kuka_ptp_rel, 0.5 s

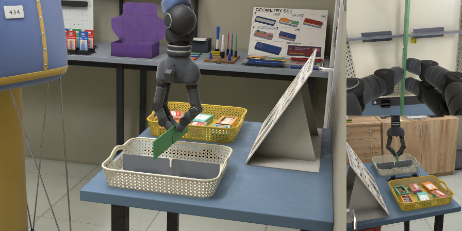R joints 119 14 -137 85 -54 31 -38, 889 -112 123, -1 -1 -100, -96 -29 1, 0, tips 0 -11 176, 15 9 178, -15 9 177. Torso joints 673. Base. Camera 1755 -1226 532, -60 76 -26, 78 62 2

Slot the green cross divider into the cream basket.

PTP_REL {A1 -1.03, A2 1.19, A3 1.08, A4 -0.11, A5 -1.18, A6 -1.51, A7 -6.93}
